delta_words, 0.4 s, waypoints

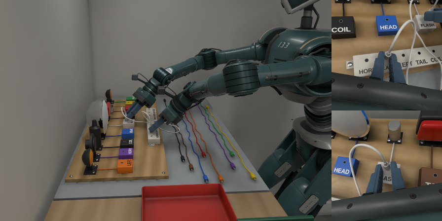R -151 436 1304, -65 70 -28, -41 -1 91, 17. L -46 441 1175, -69 70 19, 27 0 96, 11. Base. Camera 494, 0 30 95, 100 0 0

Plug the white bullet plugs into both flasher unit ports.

R left 2 up 1 tipaway 0 L down 17 tipright 2 close 11 B500500500
